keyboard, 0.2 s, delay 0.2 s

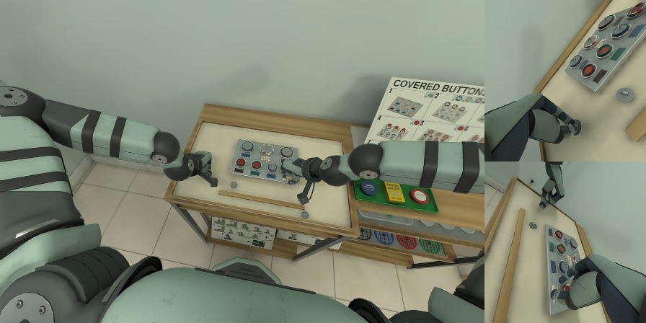R 147 553 290, 1 100 0, -58 0 82, 6, tips 12 26 105, 13 53 106, 6 36 59, -8 34 54. L -119 579 334, 2 100 -1, -22 0 -98, 0, tips 12 -32 105, 15 -42 105, 6 -36 58, -8 -34 52. Base. Head 10 57. Camera 623, 0 84 54, 100 0 0

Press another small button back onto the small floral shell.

R> d19 f9 s33 q11 x1 L> d39 r6 w15 e8 middle 0 0 -2 ring 0 0 -1
